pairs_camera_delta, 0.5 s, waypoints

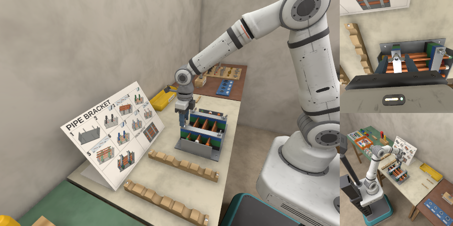R 68 36 738, 3 84 54, 42 -51 75, 47. Base. Camera 558, -4 -84 -54

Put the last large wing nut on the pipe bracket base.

position x=+0 y=+9 z=+6 rotation rx=+0.1 ry=+0.3 rz=-0.1 grip=-10 | base forward=+0 left=+0 turn_left=+0.0
